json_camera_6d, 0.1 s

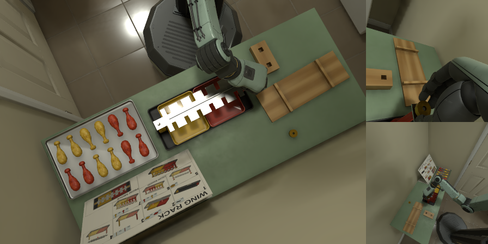R 202 -135 1033, 1 11 99, 98 19 -3, 23, tips 19 35 149, 31 78 150, 8 76 150, -14 48 79. Base. Camera 2028, -1 -12 -99
{"arm": {"position": [0.202, -0.135, 1.033], "rotation": [0.191, -0.976, 0.105, 0.982, 0.189, -0.028], "gripper": 0.023, "thumb": [0.019, 0.035, 0.149], "index": [0.031, 0.078, 0.150], "middle": [0.008, 0.076, 0.150], "ring": [-0.014, 0.048, 0.079]}, "base": [0.000, 0.000, 0.000]}

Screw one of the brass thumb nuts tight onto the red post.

{"arm": {"position": [0.202, -0.135, 1.034], "rotation": [0.495, -0.863, 0.096, 0.869, 0.491, -0.064], "gripper": 0.007, "thumb": [0.020, 0.044, 0.147], "index": [0.030, 0.074, 0.149], "middle": [0.008, 0.072, 0.148], "ring": [-0.014, 0.048, 0.076]}, "base": [0.000, 0.000, 0.000]}
